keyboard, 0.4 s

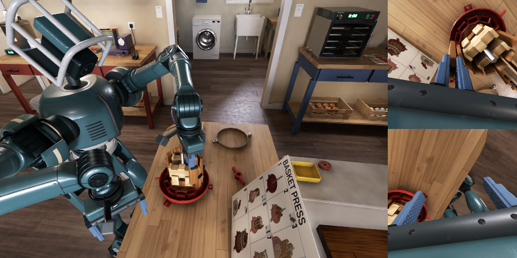R -196 500 261, 1 100 0, -83 1 -55, 106. L -22 464 437, -1 100 1, -35 -1 94, 11. Base. Camera 1504, -1 61 80, 100 2 0

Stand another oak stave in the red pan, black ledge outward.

L> a7 f58 w10 q3 x11
